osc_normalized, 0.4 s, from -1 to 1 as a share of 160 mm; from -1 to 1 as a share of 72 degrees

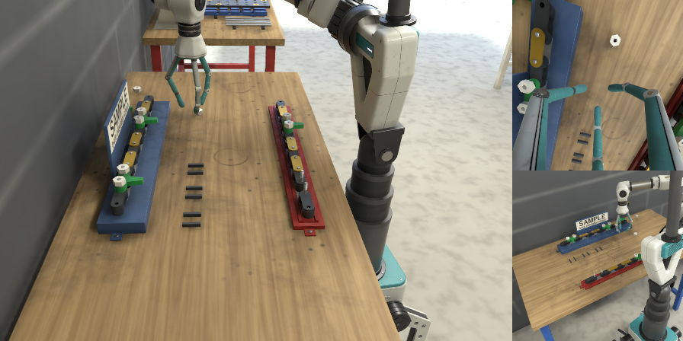R 515 -146 89, 0 -1 -100, -94 34 0, 49, tips 0 -31 200, 27 15 199, -27 16 199. Base. Camera 585 1127 666, -17 -83 -53, -98 18 3

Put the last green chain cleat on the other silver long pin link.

[0.001, -0.034, -0.006, 0.006, -0.001, 0.000, 0.44, 0.000, 0.000, 0.000, 0.000, 0.000, 0.000, 0.000, 0.000, 0.000, -0.006, -0.024, -0.001]
